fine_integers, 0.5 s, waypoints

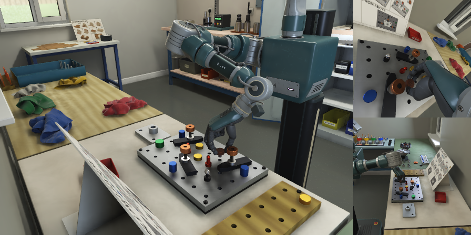R 430 31 40, 1 0 -100, 74 -67 1, 19, tips 14 28 124, 25 62 126, 6 64 125, -10 42 57, -22 42 51. Base. Camera 965 540 484, -54 -74 -41, -80 60 -4
43030,3085,3961,28707,12658,126,1917,1442,2841,12423,2481,6152,12584,628,6365,12505,-960,4153,5687,-2178,4167,5104,0,0,0

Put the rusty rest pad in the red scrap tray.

42991,3076,6268,28701,12661,112,486,1730,4990,11723,2176,4898,12183,578,5312,12107,-1014,4208,5637,-2149,4176,5070,5,1,1
